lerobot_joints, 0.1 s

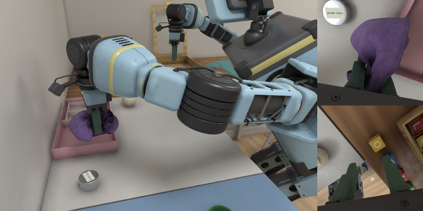R joints 151 61 -89 115 111 -105 58, 441 -299 162, 0 0 -100, -2 -100 0, 40. L joints 143 43 -97 74 -79 99 -118, 613 326 118, 0 0 -100, 51 -86 0, 14. Torso joints 263. Base. Camera 384 854 452, 10 -89 -44, -99 -12 1
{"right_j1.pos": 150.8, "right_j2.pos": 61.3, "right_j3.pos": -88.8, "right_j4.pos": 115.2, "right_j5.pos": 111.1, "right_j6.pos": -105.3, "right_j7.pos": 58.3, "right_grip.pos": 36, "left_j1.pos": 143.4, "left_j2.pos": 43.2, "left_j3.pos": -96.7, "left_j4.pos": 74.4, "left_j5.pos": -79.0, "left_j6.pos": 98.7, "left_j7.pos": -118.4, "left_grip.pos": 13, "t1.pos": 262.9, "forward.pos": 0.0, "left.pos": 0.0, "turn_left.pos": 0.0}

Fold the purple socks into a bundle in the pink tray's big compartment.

{"right_j1.pos": 150.9, "right_j2.pos": 61.4, "right_j3.pos": -88.7, "right_j4.pos": 115.5, "right_j5.pos": 111.2, "right_j6.pos": -105.3, "right_j7.pos": 58.4, "right_grip.pos": 36, "left_j1.pos": 143.5, "left_j2.pos": 43.5, "left_j3.pos": -96.7, "left_j4.pos": 75.0, "left_j5.pos": -79.0, "left_j6.pos": 98.6, "left_j7.pos": -118.4, "left_grip.pos": 7, "t1.pos": 262.9, "forward.pos": 34.2, "left.pos": -10.8, "turn_left.pos": -5.4}
